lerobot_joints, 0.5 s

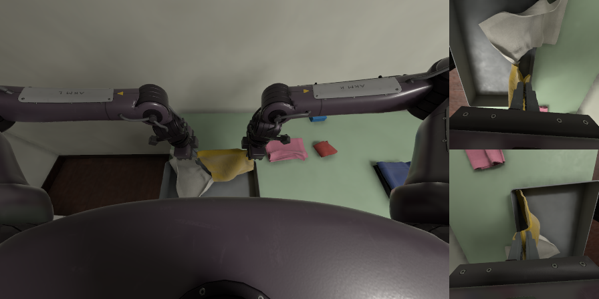R joints 96 37 -111 120 -67 -9 80, 390 -97 307, 8 8 -99, -100 -1 -8, 5. L joints 95 46 -111 123 -64 -9 74, 389 125 309, 8 -15 -99, 100 1 8, 3. Torso joints 939. Base. Head 0 62. Camera 121 1 850, 47 0 -88, 0 -100 0
{"right_j1.pos": 95.5, "right_j2.pos": 36.7, "right_j3.pos": -110.6, "right_j4.pos": 120.0, "right_j5.pos": -67.4, "right_j6.pos": -8.8, "right_j7.pos": 80.5, "right_grip.pos": 5, "left_j1.pos": 95.2, "left_j2.pos": 46.5, "left_j3.pos": -111.1, "left_j4.pos": 122.8, "left_j5.pos": -64.0, "left_j6.pos": -8.5, "left_j7.pos": 73.7, "left_grip.pos": 3, "t1.pos": 938.8, "forward.pos": 0.0, "left.pos": 0.0, "turn_left.pos": 0.0, "pan.pos": 0.0, "tilt.pos": 62.0}

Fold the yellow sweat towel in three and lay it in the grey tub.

{"right_j1.pos": 101.2, "right_j2.pos": 41.2, "right_j3.pos": -105.3, "right_j4.pos": 122.6, "right_j5.pos": -70.9, "right_j6.pos": -3.1, "right_j7.pos": 79.8, "right_grip.pos": 1, "left_j1.pos": 100.6, "left_j2.pos": 49.4, "left_j3.pos": -105.5, "left_j4.pos": 124.2, "left_j5.pos": -67.8, "left_j6.pos": -2.0, "left_j7.pos": 73.8, "left_grip.pos": 0, "t1.pos": 938.8, "forward.pos": 0.0, "left.pos": 0.1, "turn_left.pos": 0.0, "pan.pos": 0.0, "tilt.pos": 62.0}
